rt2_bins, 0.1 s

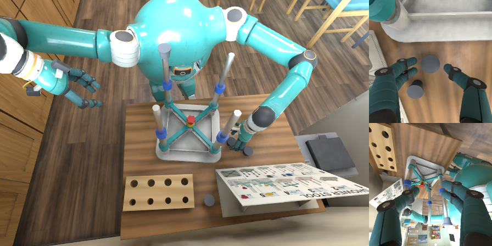R 299 -361 366, 0 48 -88, -100 -1 -1, 44, tips 0 -31 145, 12 30 147, -12 30 146. L 506 102 55, -7 -12 -99, -87 49 0, 53, tips 0 36 145, 12 -34 147, -12 -34 146. Base. Camera 669 -243 787, -40 20 -89, 38 92 4

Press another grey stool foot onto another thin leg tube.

0 128 128 128 128 128 128 165 128 128 128 128 128 128 128 128 128 128 128 120 128 128 128 156 128 125 128 128 132 128 128 131 128 128 128 128
